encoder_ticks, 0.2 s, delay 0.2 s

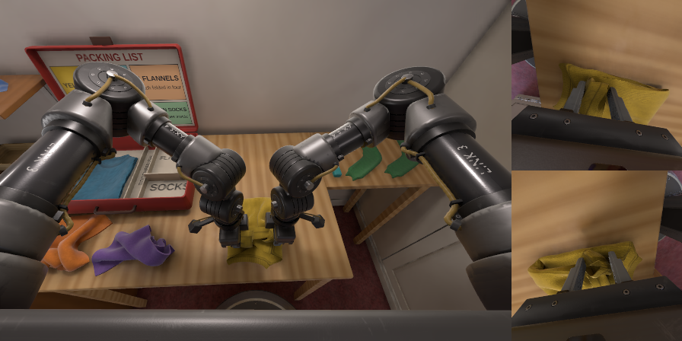R joints 90 6 -117 123 -63 -16 111, 350 -62 33, 0 7 -100, -100 -3 0, 43. L joints 91 4 -118 124 -62 -16 118, 343 59 32, 0 -7 -100, 100 4 0, 42. Torso joints 688. Base. Head 0 52. Camera 126 0 627, 62 0 -79, 0 -100 0
3073,2119,722,3451,1328,1867,3313,43,3085,2096,700,3460,1347,1860,3387,42,688,0,0,2048,2049,2639

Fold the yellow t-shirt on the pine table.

3071,2095,708,3500,1325,1834,3381,37,3077,2070,698,3504,1331,1830,3454,39,687,0,0,2048,2049,2639
